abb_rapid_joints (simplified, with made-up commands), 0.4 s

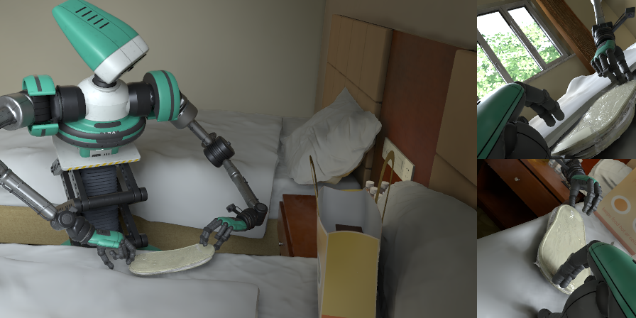R joints 116 45 -140 109 -151 -9 -142, 465 -65 21, 6 24 -97, 20 95 25, 36, tips 16 21 124, 15 72 126, 3 73 125, -10 40 66, -22 39 60. L joints 34 44 -25 72 141 -70 -110, 535 200 50, 21 -73 -64, -17 62 -76, 40, tips 15 -19 124, 24 -74 125, 7 -74 125, -10 -40 66, -21 -39 60. Torso joints 68. Camera 1709 -419 819, -81 49 -34, 50 86 5
T_ROB_R: MoveAbsJ [116.2,45.1,-139.8,108.5,-150.7,-9.3,-141.8], v10, fine, tool0;
T_ROB_R: g_MoveTo 35.8;
T_ROB_R: Set_thumb [16.1,21.3,124.3];
T_ROB_R: Set_index [15.2,71.6,125.6];
T_ROB_R: Set_middle [3.4,72.6,125.0];
T_ROB_R: Set_ring [-9.9,40.0,66.0];
T_ROB_R: Set_little [-21.7,39.2,60.1];
T_ROB_L: MoveAbsJ [33.6,43.9,-24.9,72.1,141.5,-69.6,-109.8], v10, fine, tool0;
T_ROB_L: g_MoveTo 40.0;
T_ROB_L: Set_thumb [15.1,-19.3,124.0];
T_ROB_L: Set_index [23.6,-74.1,125.1];
T_ROB_L: Set_middle [6.7,-74.4,125.1];
T_ROB_L: Set_ring [-9.7,-40.4,66.0];
T_ROB_L: Set_little [-21.0,-38.9,59.5];
Set_torso [67.6];

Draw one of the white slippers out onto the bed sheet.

T_ROB_R: MoveAbsJ [114.5,45.4,-138.7,107.7,-151.0,-9.7,-142.6], v20, fine, tool0;
T_ROB_R: g_MoveTo 36.7;
T_ROB_R: Set_thumb [14.9,22.1,124.3];
T_ROB_R: Set_index [14.5,72.0,125.4];
T_ROB_R: Set_middle [3.6,74.4,125.5];
T_ROB_R: Set_ring [-9.9,39.9,65.9];
T_ROB_R: Set_little [-21.4,39.3,59.5];
T_ROB_L: MoveAbsJ [33.7,43.5,-24.9,71.5,141.4,-69.9,-110.1], v20, fine, tool0;
T_ROB_L: g_MoveTo 30.3;
T_ROB_L: Set_thumb [15.1,-23.4,124.0];
T_ROB_L: Set_index [23.6,-69.2,125.1];
T_ROB_L: Set_middle [6.7,-68.2,125.1];
T_ROB_L: Set_ring [-9.8,-40.5,66.3];
T_ROB_L: Set_little [-20.7,-38.8,59.5];
